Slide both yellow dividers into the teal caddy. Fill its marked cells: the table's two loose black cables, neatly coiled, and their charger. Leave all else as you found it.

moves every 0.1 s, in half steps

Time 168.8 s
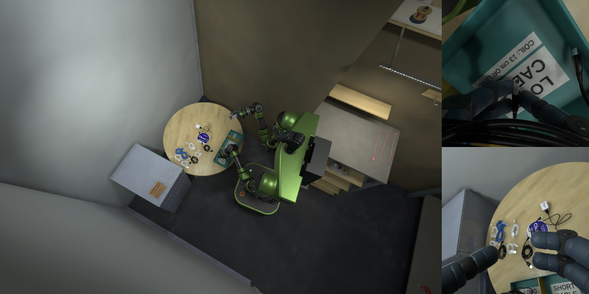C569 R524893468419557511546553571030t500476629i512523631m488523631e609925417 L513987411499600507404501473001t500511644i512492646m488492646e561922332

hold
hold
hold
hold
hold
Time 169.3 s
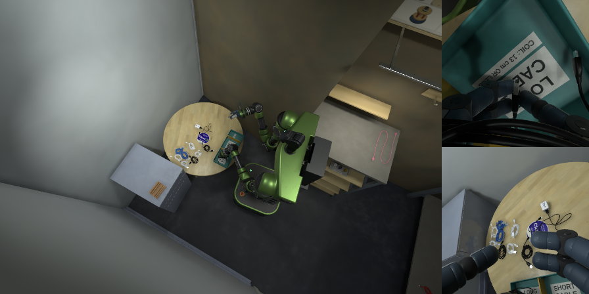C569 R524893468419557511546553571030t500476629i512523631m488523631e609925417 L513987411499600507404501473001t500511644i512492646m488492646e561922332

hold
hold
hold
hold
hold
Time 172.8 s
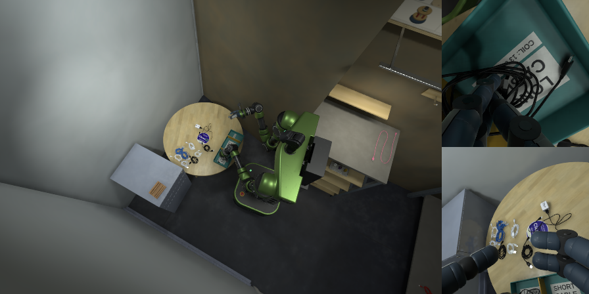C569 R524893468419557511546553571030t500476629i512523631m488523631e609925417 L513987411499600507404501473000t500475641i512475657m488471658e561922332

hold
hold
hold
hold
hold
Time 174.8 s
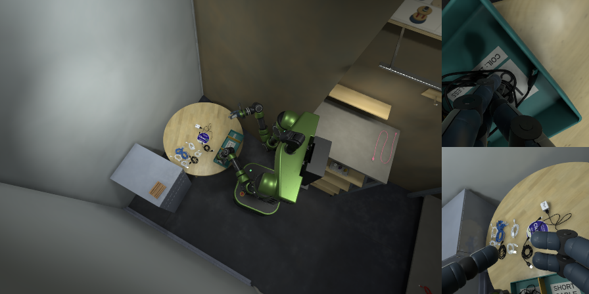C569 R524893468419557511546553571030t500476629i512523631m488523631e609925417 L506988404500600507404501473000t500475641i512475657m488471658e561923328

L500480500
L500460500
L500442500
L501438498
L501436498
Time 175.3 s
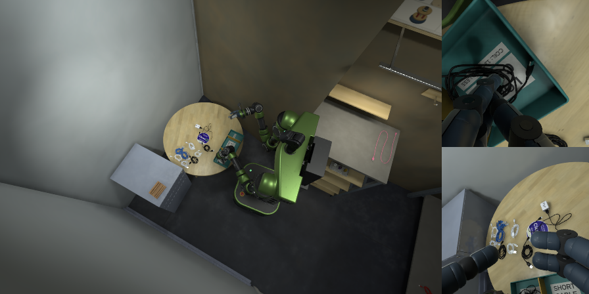C569 R524893468419557511546553571030t500476629i512523631m488523631e609925417 L506979404499600507404501473000t500475641i512475657m488471658e561923328

L501440498
L500458500t500486490i500514499m500512498
L500478500i500513499m500512498
Li500512499m500512498
Lt500487491i500512499m500511497
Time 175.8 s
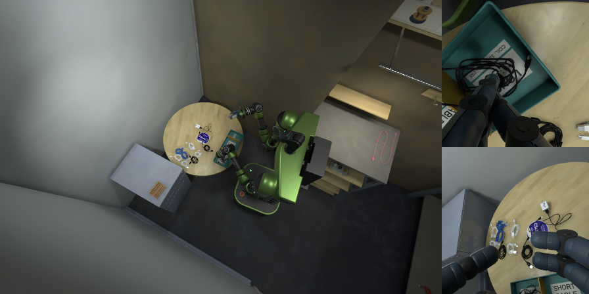C569 R524893468419557511546553571030t500476629i512523631m488523631e609925417 L506972405499600507404501473000t500475641i512473658m488472658e561923328

Lt500489492
hold
Lt500496497i500509499m500505498
Lt500521509i500493499m500492499
Lt500552515i500476496m500469496
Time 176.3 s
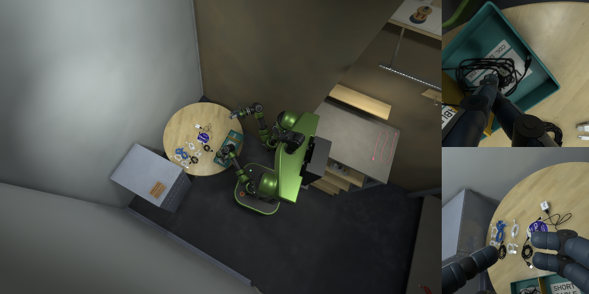C569 R524893468419557511546553571030t500476629i512523631m488523631e609925417 L506972405499600507404501473000t500483645i512472658m488473656e561923328

Lt500581510i500455490m500456492
Lt500582497i500455488m500459491
Lt500556490i500476492m500474492
Li500488494
Lt500510496
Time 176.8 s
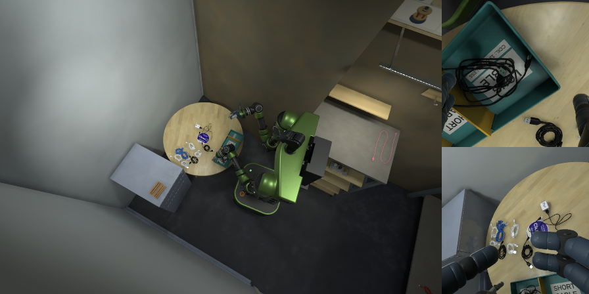C569 R524893468419557511546553571030t500476629i512523631m488523631e609925417 L506972405499600507404501473126t500573647i512429648m488427647e561923328

Lt500503499i500496498
L504496499505482503500t500492500i500507499m500509500
L508492500514448507500t500488500i500512500m500513500
L511488502529420510500i500512500m500513500
L513486501545406508500t500492498i500512500m500512500
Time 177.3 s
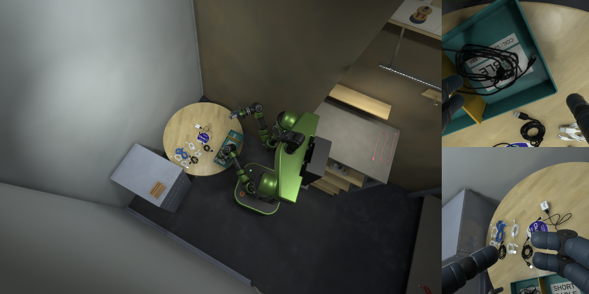C569 R524893468419557511546553571030t500476629i512523631m488523631e609925417 L507971405492598516416502446108t500564646i512438646m488439646e561923328

L512488499554404504500t500491499i500512500m500513500
L512488499557404497500t500490499i500512500m500513500
L510490500554404487500t500489500i500512500m500513500
L511488502555404479500t500488500i500512500m500513500
L511490502553406471500t500488500i500512500m500513500
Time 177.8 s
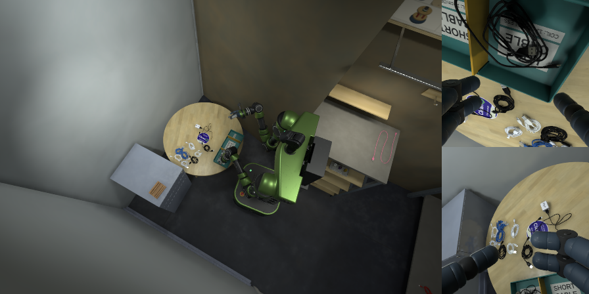C569 R524893468419557511546553571030t500476629i512523631m488523631e609925417 L509969406478589541463531412077t500550646i512455646m488457646e564924321

L511490504551406465500t500488500i500512500m500512500
L511492502548408458500t500488500i500511500m500505500
L511492504544408453500t500489500i500505500m500505500
L511494504539408448500t500495500i500504500
L512496505534408443500t500499500i500501500m500501500
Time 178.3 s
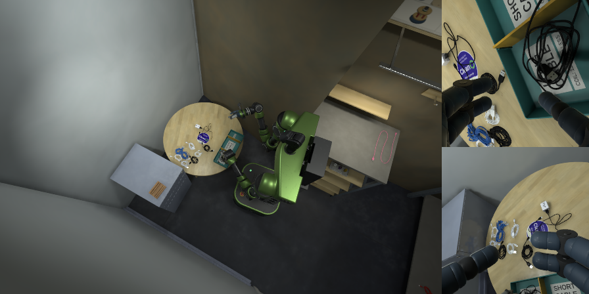C569 R524893468419557511546553571030t500476629i512523631m488523631e609925417 L511967408470580552542560432049t500534646i512468647m488468646e565925318

L512498505529410440500t500496499i500505499m500504499
L510500506522410437500t500498500i500502500m500501500
L510500506516408437500t500494499i500504500m500504500
L510502506508408437500t500500501i500499501m500500501
L510504508502406438500t500501500
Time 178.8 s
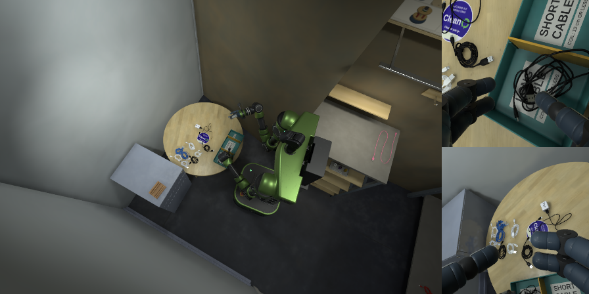C569 R524893468419557511546553571030t500476629i512523631m488523631e609925417 L513968409475586543593534487043t500530645i512471647m488470647e563925319

L510506508496404439500
L510508508489404443500
L510508508483402446500
L508508508476402452500
L510510508471400457500
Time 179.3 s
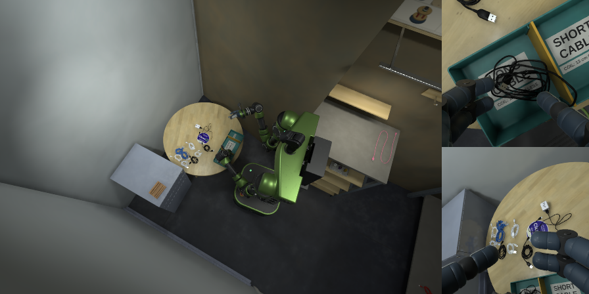C569 R524893468419557511546553571030t500476629i512523631m488523631e609925417 L515970410487597522589502547045t500532645i512470647m488470647e560924322

L510512508471400464500
L510514508475396471500
L512516505483394479500
L512518505491390490500
L514518505497390497500
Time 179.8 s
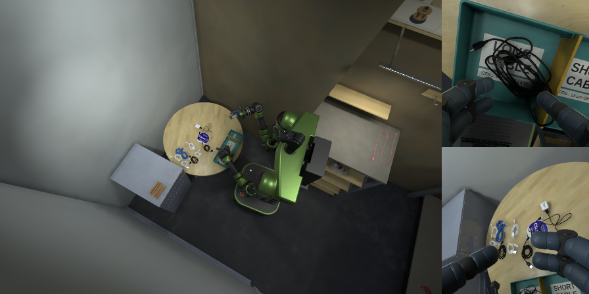C569 R524893468419557511546553571030t500476629i512523631m488523631e609925417 L517974412500600500524500597045t500532645i512470647m488470647e560924324

L512520505500388500500
L510514506502408501500
L507510504502442501500
hold
hold
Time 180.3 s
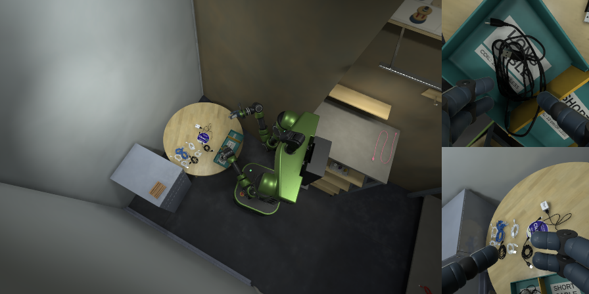C569 R524893468419557511546553571030t500476629i512523631m488523631e609925417 L519976413500600500475500597045t500532645i512470647m488470647e564925320

hold
L501498498
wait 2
L500508498t500492501i500509500m500509500
L499518496t500496501i500506500m500505500
L497526497t500495500i500506500m500506500
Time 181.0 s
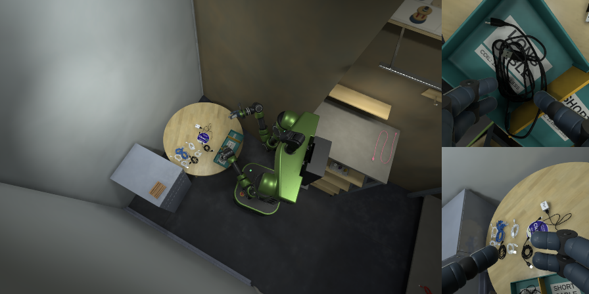C569 R524893468419557511546553571030t500476629i512523631m488523631e609925417 L519977413500600500475500597038t500529646i512473647m488473647e564925320

L497526497t500494500i500506500m500506500
L500518498i500506500
L500512498t500494500i500506500m500506500
L502520500t500494500i500506500m500506500
L500534498t500494500i500506500m500506500
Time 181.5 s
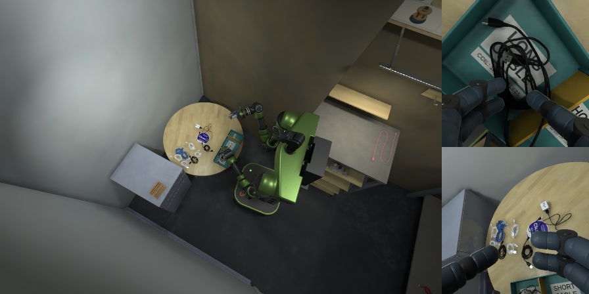C569 R524893468419557511546553571030t500476629i512523631m488523631e609925417 L518982412500600500475500597021t500520646i512482647m488482647e564925320

L502542500t500494500i500506500m500506500
L500540498t500494500i500506500m500506500
L502534500t500494500i500506500m500506500
L500528498t500494500i500506500m500506500
L501520498t500494499i500507499m500506499
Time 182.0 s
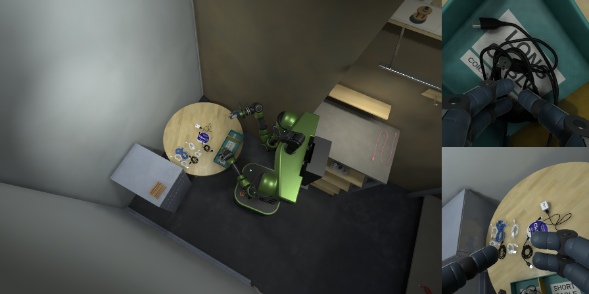C569 R524893468419557511546553571030t500476629i512523631m488523631e609925417 L518990412500600500475500597003t500511646i512491647m488491647e564925320

Lt500494499i500507499m500506499
Lt500494500i500506500m500506500
Li500505500m500505500
Lt500495500m500505500
Lt500495498i500505498m500504498
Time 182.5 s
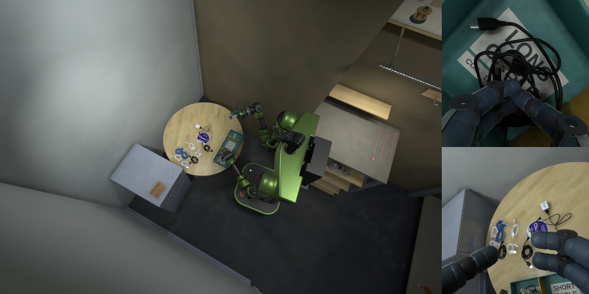C569 R524893468419557511546553571030t500476629i512523631m488523631e609925417 L518991412500600500475500597000t500506647i512497648m488496648e564925320

Lt500491496i500508497m500507497
Li500509496m500508496
Lm500507497
hold
hold
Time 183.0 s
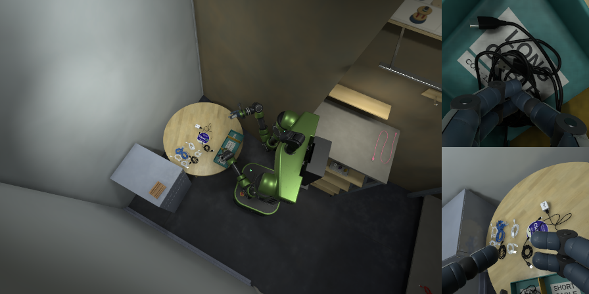C569 R524893468419557511546553571030t500476629i512523631m488523631e609925417 L518991412500600500475500597000t500505646i512498648m488497647e564925320

R501496498 L500500500
R501490498e500490500 Le499490502
R501478498e500480500 Le497478505
R501468498e500468500 Le497466505
R501462498e500460500 Le496460507
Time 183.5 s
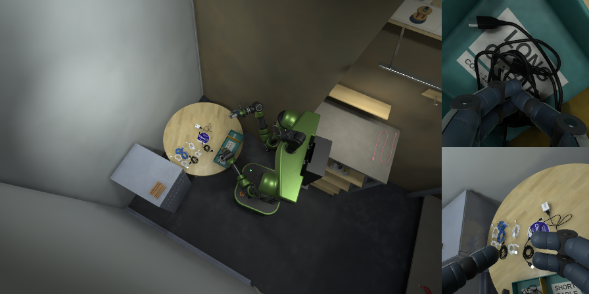C569 R524890468419557511546553571030t500476629i512523631m488523631e609923417 L518991412500600500475500597000t500504646i512498647m488497647e564922321

R501458498e500458500 Le496458507
R501460498e500460500 Le496458507
R501466498e500466500 Le496466507
R501478498e500478500
hold
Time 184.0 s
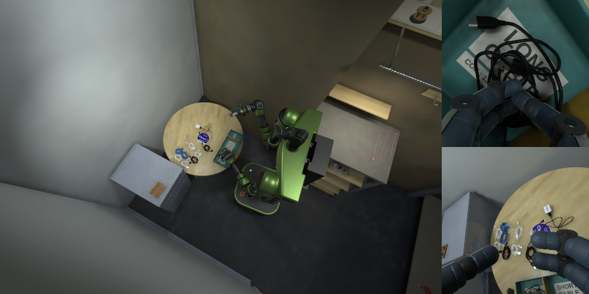C569 R524883468419557511546553571030t500476629i512523631m488523631e609915416 L518991412500600500475500597000t500504646i512498647m488497647e563914322

L501498498
hold
hold
hold
Lt500494497i500505497m500504498
L500498500t500505499i500494499m500493500
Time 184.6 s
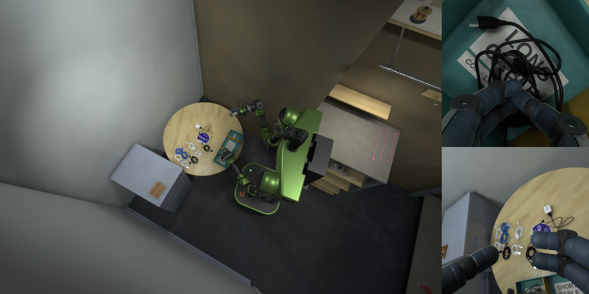C569 R524883468419557511546553571030t500476629i512523631m488523631e609915416 L518991412500600500475500597000t500505646i512497647m488497647e563914322

Lt500519500i500480500m500482500
Lt500521500i500481500m500477500
Lt500519500i500480500m500480500
Li500487500m500486500
Lt500507500i500491500m500493500
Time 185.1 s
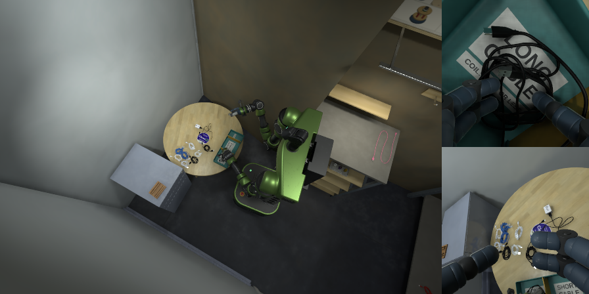C569 R524883468419557511546553571030t500476629i512523631m488523631e609915416 L518991413500600500475500597036t500527646i512474647m488473647e563914322

Li500496500m500496500
hold
Lt500503500
L500498498500506500500
L499496496500522500500
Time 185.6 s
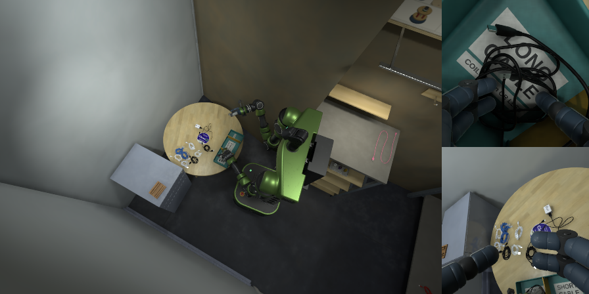C569 R524883468419557511546553571030t500476629i512523631m488523631e609915416 L518991412500600500477500597041t500530646i512472647m488472647e563914322

L497494497500536500500t500501500
L497496497500544500500
L495496497502548500500
L497498495502548500500
L495498495500548500500t500500499
